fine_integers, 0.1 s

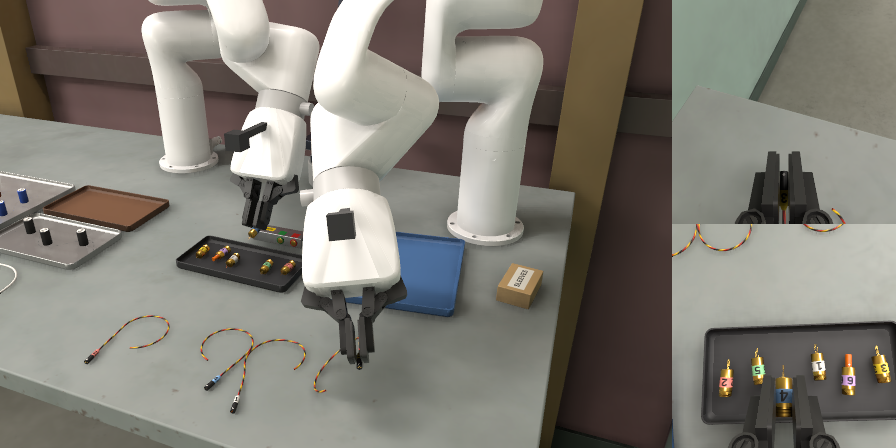R 324 57 84, 57 7 -82, 7 -100 -4, 11. L 531 335 96, 67 43 -61, 46 -88 -12, 5. Camera 958 560 473, -77 -45 -46, -50 87 -2
32428,5711,8419,-29440,-871,-9216,1076,53128,33454,9644,-25108,-5433,-11827,531

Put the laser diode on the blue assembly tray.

32956,5609,11210,-29518,-1658,-6729,0,51335,32524,12826,-25329,-3207,-12027,0
